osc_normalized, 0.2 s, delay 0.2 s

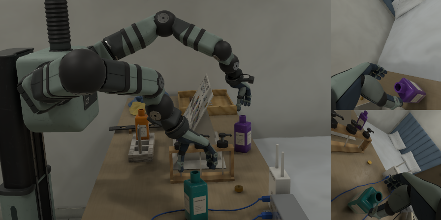R 450 -170 158, -1 0 -100, 91 41 -1, 68, tips 13 -1 105, 18 80 105, 3 79 105, -10 80 102. L 610 367 181, -1 0 -100, -46 -89 0, 67, tips 13 0 104, 18 -80 105, 3 -80 105, -10 -80 102. Base. Camera 505 -1255 603, -11 96 -26, 99 11 -5

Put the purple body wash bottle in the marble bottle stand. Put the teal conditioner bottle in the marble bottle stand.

[0.000, 0.000, 0.000, 0.000, 0.000, 0.000, -0.68, 0.000, 0.000, 0.000, 0.000, 0.000, 0.000, 0.000, 0.000, 0.000, 0.000, 0.000, 0.000, 0.000, -0.001, -0.005, 0.000, 0.000, 0.000, -0.68, 0.000, 0.000, 0.000, 0.000, 0.000, 0.000, 0.000, 0.000, 0.000, 0.000, 0.000, 0.000, 0.000, 0.000, 0.000]
